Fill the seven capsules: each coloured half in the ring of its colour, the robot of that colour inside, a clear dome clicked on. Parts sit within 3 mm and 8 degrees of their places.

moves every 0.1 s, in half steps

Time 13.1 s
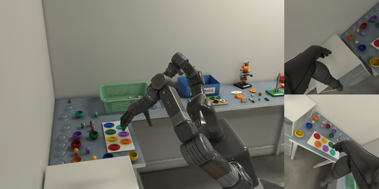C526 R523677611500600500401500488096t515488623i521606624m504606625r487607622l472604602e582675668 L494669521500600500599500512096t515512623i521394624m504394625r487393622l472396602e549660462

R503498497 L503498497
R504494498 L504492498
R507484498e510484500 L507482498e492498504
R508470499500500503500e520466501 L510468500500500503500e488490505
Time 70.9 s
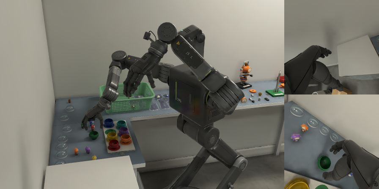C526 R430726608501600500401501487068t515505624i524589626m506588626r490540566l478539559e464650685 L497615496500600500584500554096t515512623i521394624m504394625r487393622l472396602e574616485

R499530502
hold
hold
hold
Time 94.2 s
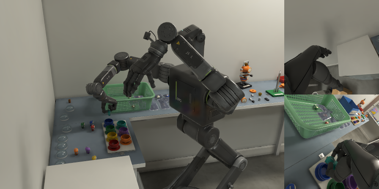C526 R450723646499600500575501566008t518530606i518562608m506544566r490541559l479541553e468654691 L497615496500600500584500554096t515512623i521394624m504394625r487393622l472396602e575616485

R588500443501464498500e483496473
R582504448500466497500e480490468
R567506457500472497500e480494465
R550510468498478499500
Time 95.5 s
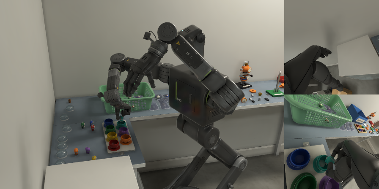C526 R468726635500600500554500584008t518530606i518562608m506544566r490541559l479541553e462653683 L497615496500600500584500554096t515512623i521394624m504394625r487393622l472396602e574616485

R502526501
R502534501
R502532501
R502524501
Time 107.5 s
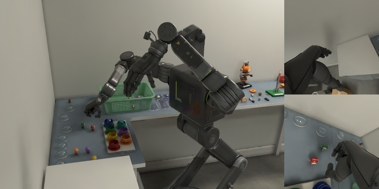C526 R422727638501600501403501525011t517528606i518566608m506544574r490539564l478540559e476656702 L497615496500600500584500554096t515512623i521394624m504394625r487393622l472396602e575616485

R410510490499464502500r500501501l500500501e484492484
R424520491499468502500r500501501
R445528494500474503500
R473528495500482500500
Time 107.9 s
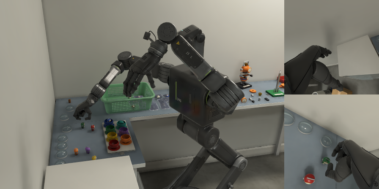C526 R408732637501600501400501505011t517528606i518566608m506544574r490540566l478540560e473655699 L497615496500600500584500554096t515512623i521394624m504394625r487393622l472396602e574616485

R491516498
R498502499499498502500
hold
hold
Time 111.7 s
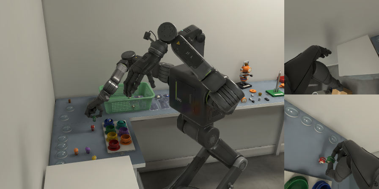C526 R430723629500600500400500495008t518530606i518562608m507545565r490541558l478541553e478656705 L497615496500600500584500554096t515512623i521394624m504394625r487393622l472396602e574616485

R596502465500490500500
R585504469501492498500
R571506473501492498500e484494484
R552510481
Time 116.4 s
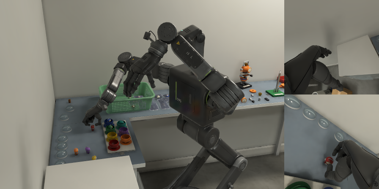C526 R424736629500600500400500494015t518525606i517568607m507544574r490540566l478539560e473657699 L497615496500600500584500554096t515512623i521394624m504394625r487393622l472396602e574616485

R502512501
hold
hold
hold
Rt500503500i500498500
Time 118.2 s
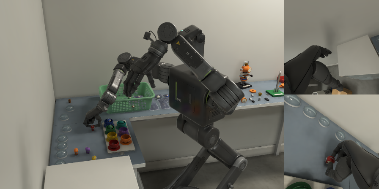C526 R424739629500600500400500495008t518530606i518563608m507544568r490540561l479539555e473657699 L497615496500600500584500554096t515512623i521394624m504394625r487393622l472396602e574616485

R501494498
R503486497m500501498r500501499l500501499
R504470495
R508456494
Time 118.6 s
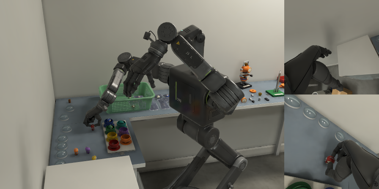C526 R424737629500600500400500494008t518530606i518562608m507544566r490540559l479540554e474657700 L497615496500600500584500554096t515512623i521394624m504394625r487393622l472396602e574616485

R517446483t499502499r500501499l500501499
R528442466
R541446448500502500500
R552456431500506500500
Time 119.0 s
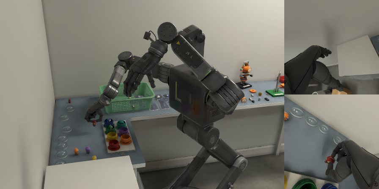C526 R429726623499600500400499495008t518531606i518562608m507545566r490541558l478541553e473655699 L497615496500600500584500554096t515512623i521394624m504394625r487393622l472396602e574616485

R561472420e453482435
R563486417501506498500e447480420
R566494417501506498500e448486410
R566498417500506500500e451494399
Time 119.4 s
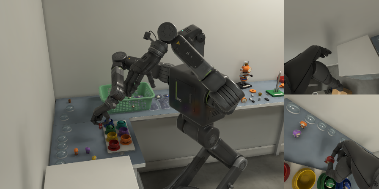C526 R441723607500600500400500499008t518531606i518562608m507545566r490541558l478541553e463652684 L497615496500600500584500554096t515512623i521394624m504394625r487393622l472396602e575615485

R566500417500504500500e456494393
R565500419500504500500
R561500423500506500500
R555504431
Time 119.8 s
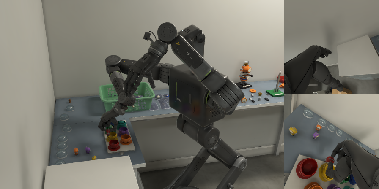C526 R454723591499600500400499503008t518531606i518562608m507545566r490541558l478541553e456651662 L497615495500600500584500554096t515512623i521394624m504394625r487393622l472396602e574616485

R543508448500504500500
R531512463
R519512480
hold
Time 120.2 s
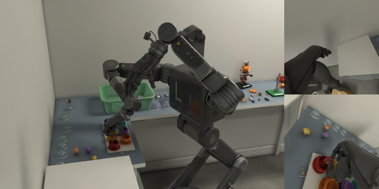C526 R461725583499600500400499505008t518531606i518562608m507545566r490541558l478541553e454654650 L497615495500600500584500554096t515512623i521394624m504394625r487393622l472396602e575616485

R503500500
hold
hold
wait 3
R500498503
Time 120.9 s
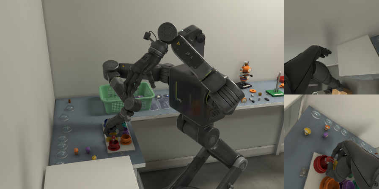C526 R461726583499600500400499505008t518531606i518562608m507545566r490541558l478541553e454654649 L497615495500600500584500554096t515512623i521394624m504394625r487393622l472396602e575616485

hold
hold
hold
R502508504497502495500
R501516506493502486500
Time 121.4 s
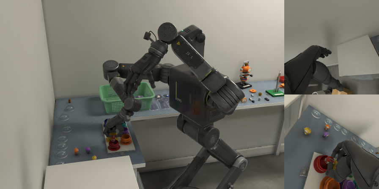C526 R461727583502600499400502505008t518531606i518562608m507545566r490541558l478541553e454654650 L497615495500600500584500554096t515512623i521394624m504394625r487393622l472396602e575616485

R499518507491500482500
R497514503492500485500
R499520502495500491500
R502526501
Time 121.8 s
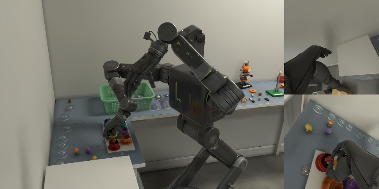C526 R461731583511599495401511505008t518531606i518562608m507545566r490541558l478541553e454657656 L497615496500600500584500554096t515512623i521394624m504394625r487393622l472396602e575616485

R502524501
R503514500
R502506501t501502499i500495497r500501500
hold
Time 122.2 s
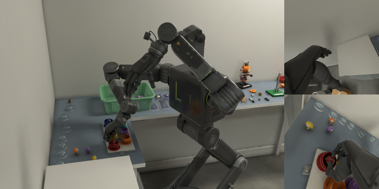C526 R461734583511599495401511505008t518530607i518562608m507545566r490542558l478541553e454659655 L497615495500600500584500554096t515512623i521394624m504394625r487393622l472396602e575616485

hold
hold
Rt500502499i501497499
Rt500501500i500499500
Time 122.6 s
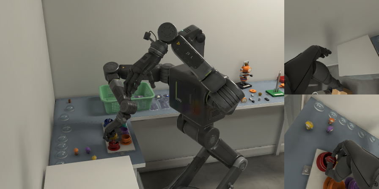C526 R461734583511599495401511505008t519530607i518562607m507545566r490542558l478541553e454659655 L497615495500600500584500554096t515512623i521394624m504394625r487393622l472396602e574616485

Rt500499500i500501500
hold
Rt500498500i500502500
Rt500497500i500503500
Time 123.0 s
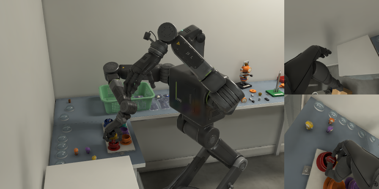C526 R461734584511599495401511505010t519529607i518563607m507545566r490542558l478541553e454659655 L497615495500600500584500554096t515512623i521394624m504394625r487393622l472396602e574616485

hold
Rt500499500
hold
R503490500
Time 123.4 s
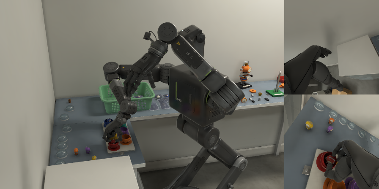C526 R461734584511599495401511505013t519527607i518565607m507545566r490542558l478541553e454659655 L497615496500600500584500554096t515512623i521394624m504394625r487393622l472396602e574616485

R501480498
R495474491
R487474481t499501500m500499504r500498503l500500502
R472480461502504504500m500500506r500498504l500500503
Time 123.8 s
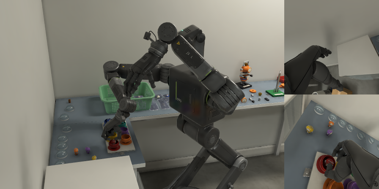C526 R459730582511599494401511505012t519527607i518565607m507544566r490542559l478541553e454657654 L497615496500600500584500554096t515512623i521394624m504394625r487393622l472396602e575616485

R458486441503506505500l501498505
R446492424504508508500i499501500m500500505r500499503
R441494417505508509500l500500502
R441500415505510509500r500500502l500500502
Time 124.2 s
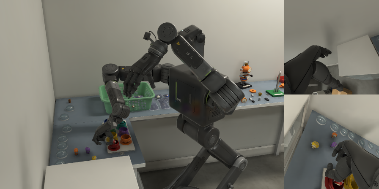C526 R448729566505600498401506511012t518528607i517566607m507544574r491540564l479540558e454656641 L497615495500600500584500554096t515512623i521394624m504394625r487393622l472396602e574616485

R441506415505510509500r500500502
R451516431504508508500
R466524453502506507500r500501501
R481522476t499500499
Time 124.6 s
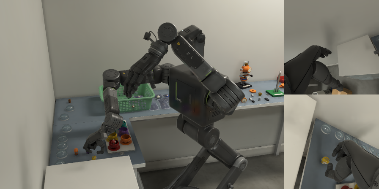C526 R439732553501600500401501516012t518528607i517566607m507544574r491540565l479539559e456659626 L497615495500600500584500554096t515512623i521394624m504394625r487393622l472396602e575616485

hold
hold
hold
hold
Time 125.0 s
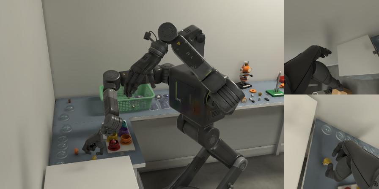C526 R438733553500600500401500516012t517528606i517566607m507544574r491541566l479539559e457660624 L497615495500600500584500554096t515512623i521394624m504394625r487393622l472396602e575616485

R502512501t500497500i500502500
R502526501500500503500
R502530504
R500522503
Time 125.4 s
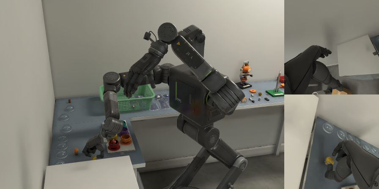C526 R438738553499600500401499516015t517525606i517568607m507544574r491541566l479539559e457662623 L497615495500600500584500554096t515512623i521394624m504394625r487393622l472396602e575616485

R502512501
hold
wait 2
Rt500505500i500495500
hold
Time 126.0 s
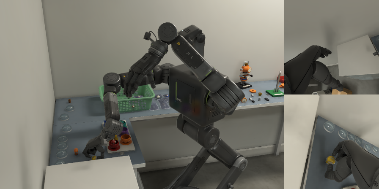C526 R438739553499600500401499516015t517525606i517568607m507544574r491541566l479539559e457663623 L497615495500600500584500554096t515512623i521394624m504394625r487393622l472396602e575616485

hold
Ri500495500
Rt500502500
Rt500498500i500499500
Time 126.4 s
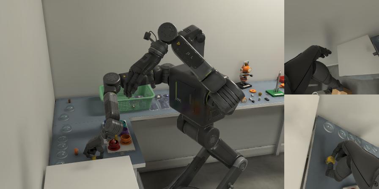C526 R438739553499600500401499516008t517530606i518562608m507544574r491541566l479539559e457663623 L497615495500600500584500554096t515512623i521394624m504394625r487393622l472396602e575616485

Rt500501499i500498498m500500498r499500498l500500498
Rm500500497r499500497
Rt501504499i501496499m500500497l501500497
Rm500500497r500500497
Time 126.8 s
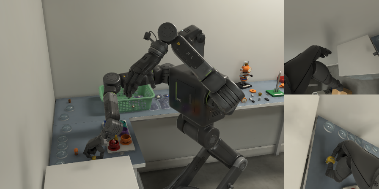C526 R438739553499600500401499516008t517530606i518562607m507544571r490540563l479540557e457663623 L497615495500600500584500554096t515512623i521394624m504394625r487393622l472396602e575616485

Rm500500497r500500497l501501498
Rt500503499m500500497l500500498
Rm500500497r500501497l500500498
hold
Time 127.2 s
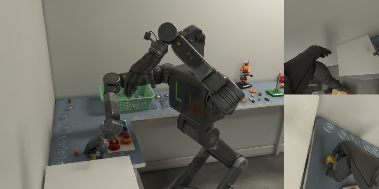C526 R438739553499600500401499516008t518530607i518562608m507544568r490540560l479540555e457663623 L497615495500600500584500554096t515512623i521394624m504394625r487393622l472396602e575616485

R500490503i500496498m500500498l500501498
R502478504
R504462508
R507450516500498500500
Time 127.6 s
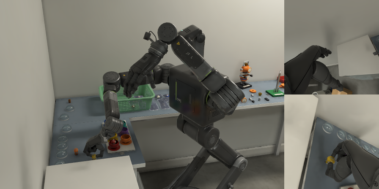C526 R439736553499600500401499516008t518530607i518562608m507544566r490541559l478541553e457661624 L497615495500600500584500554096t515512623i521394624m504394625r487393622l472396602e575616485

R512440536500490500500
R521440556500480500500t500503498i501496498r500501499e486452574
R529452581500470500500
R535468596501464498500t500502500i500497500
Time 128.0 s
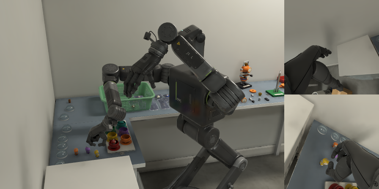C526 R442725563499600500400499504003t518533605i519558606m507544566r490542558l478541553e454653637 L497615495500600500584500554096t515512623i521394624m504394625r487393622l472396602e575616485

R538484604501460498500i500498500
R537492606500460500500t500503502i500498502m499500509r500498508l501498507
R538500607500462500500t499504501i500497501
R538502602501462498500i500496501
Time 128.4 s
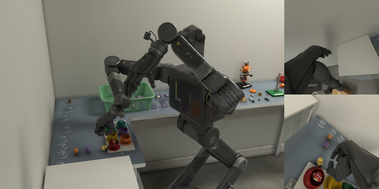C526 R449723584499600500403499478000t518536606i519556608m506543572r490540564l479539558e456651663 L497615496500600500584500554096t515512623i521394624m504394625r487393622l472396602e575616485

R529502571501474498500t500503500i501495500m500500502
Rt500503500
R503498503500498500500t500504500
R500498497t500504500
